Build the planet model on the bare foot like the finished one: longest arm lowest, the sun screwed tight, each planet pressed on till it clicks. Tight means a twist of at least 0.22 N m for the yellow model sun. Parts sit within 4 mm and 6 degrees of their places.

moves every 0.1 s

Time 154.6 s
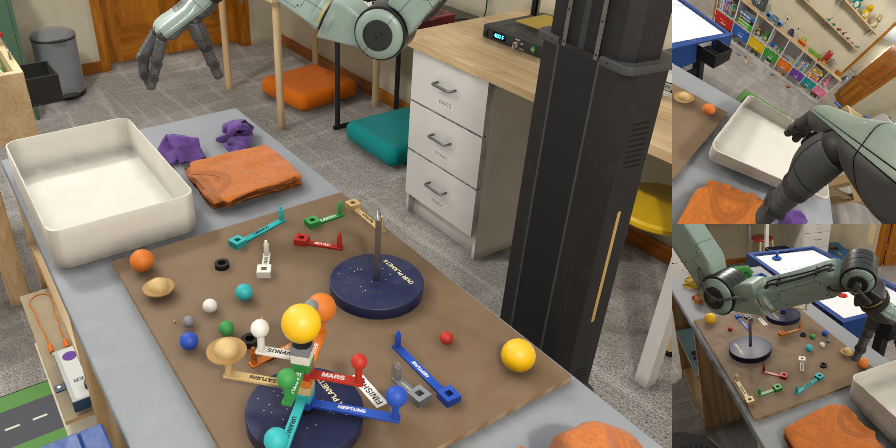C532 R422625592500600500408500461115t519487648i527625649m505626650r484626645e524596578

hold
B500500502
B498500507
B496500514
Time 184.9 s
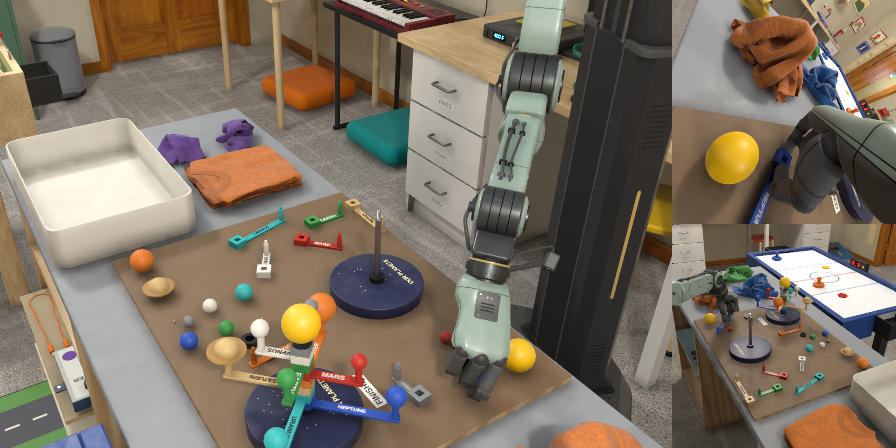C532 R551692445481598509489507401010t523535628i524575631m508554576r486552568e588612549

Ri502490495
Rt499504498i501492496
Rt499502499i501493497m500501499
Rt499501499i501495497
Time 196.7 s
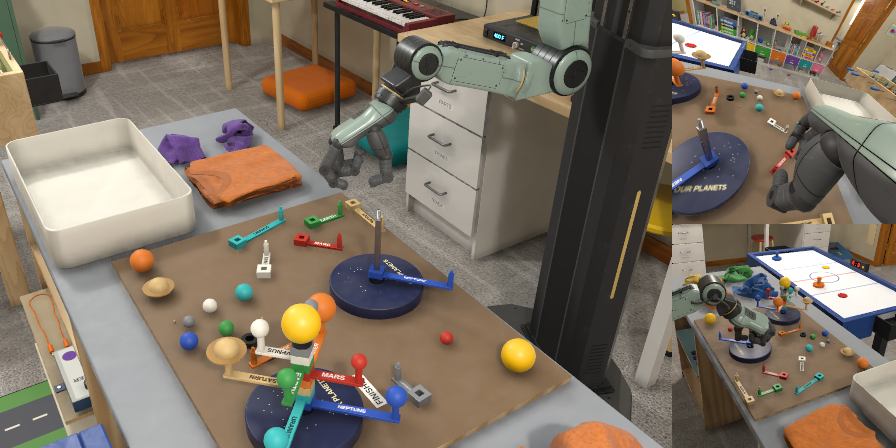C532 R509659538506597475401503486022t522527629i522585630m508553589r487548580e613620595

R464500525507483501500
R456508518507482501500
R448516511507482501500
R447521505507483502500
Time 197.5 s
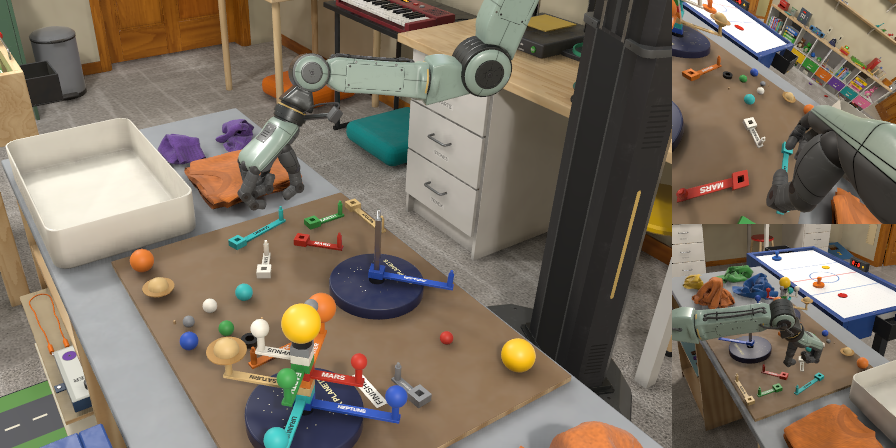C532 R468674545509599496419505442022t522528629i522585630m508553589r487548580e571616584

R463519498504490503500
R468517498503491503500
R471516498502491503500
R472515497502492503500
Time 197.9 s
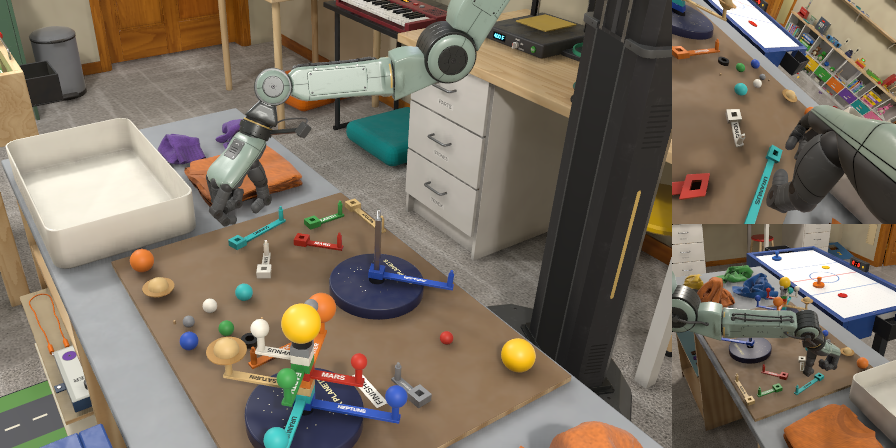C532 R453681545507600501428506431022t522528629i522585630m508553589r487548580e553609582

R475514498503493503500
R480512498502494503500
R489506499501497502500
R497501499
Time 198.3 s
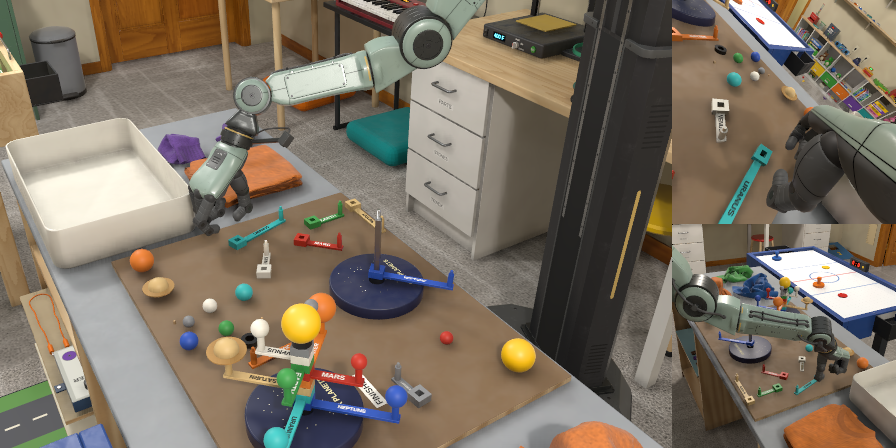C532 R445685545504600504433506426022t522528629i522585630m508553589r487548580e541601581

hold
hold
R505504496
R509508492
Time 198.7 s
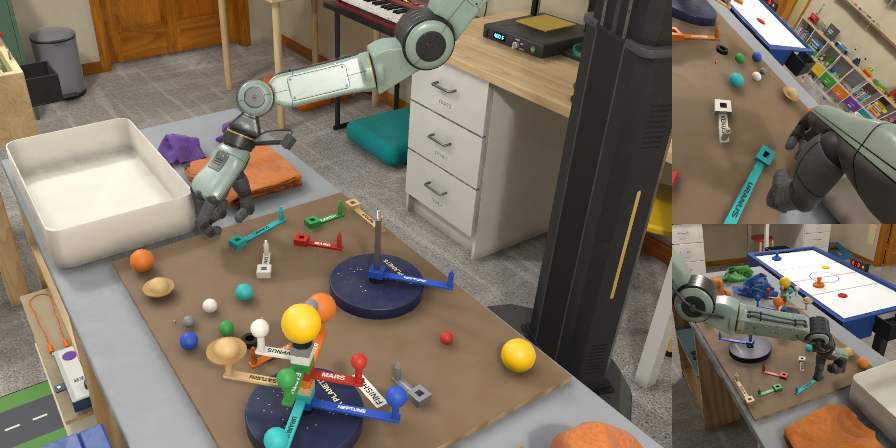C532 R447686544504600504433505426022t522528629i522585630m508553589r487548580e542601580

R511512490
R511513490
R508512493
R504510497
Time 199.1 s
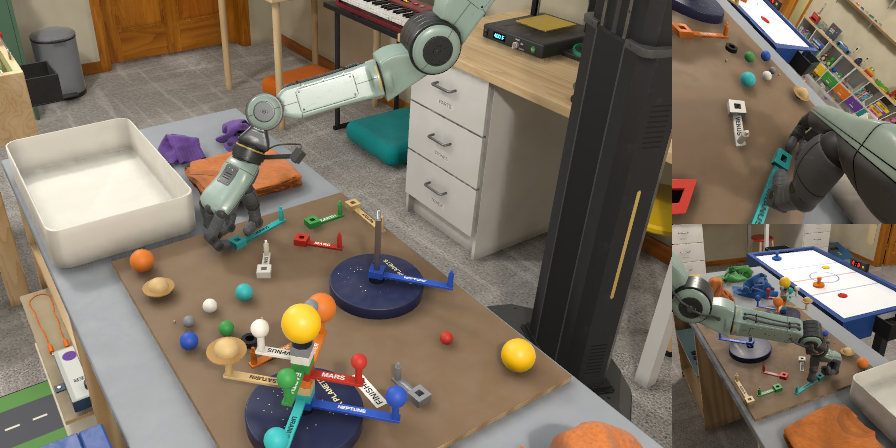C532 R451692540503600504433505426022t522528629i522585630m508553589r487548580e545603579

R502506499
hold
hold
Ri500499500
Rt500503500i500495500
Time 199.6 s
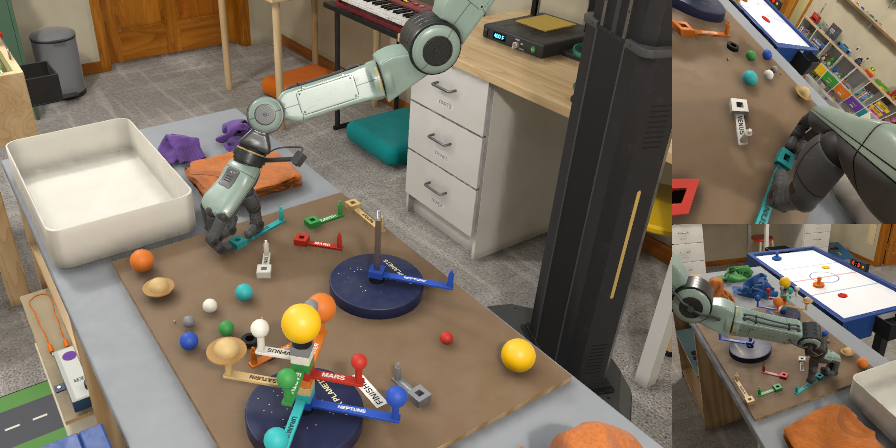C532 R451693540503600504433505426021t522528629i523584630m508553589r487548580e545603579

Rt500507500i501492500
Rt500510500i501490501
Rt500509500i500496500
Rt500497500i500499499m500500499r500500499
